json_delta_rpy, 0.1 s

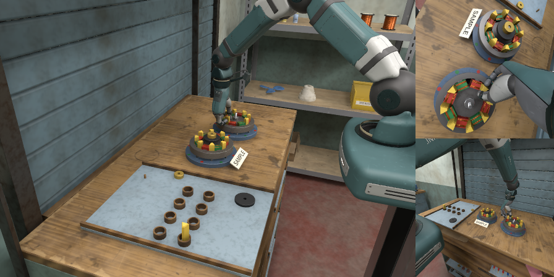R 526 -279 67, -24 -55 -80, 31 74 -60, 0, tips 15 42 123, 17 65 108, 6 44 74. Base. Camera 271 846 571, 25 -85 -46, -95 -30 3

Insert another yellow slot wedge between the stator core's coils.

{}
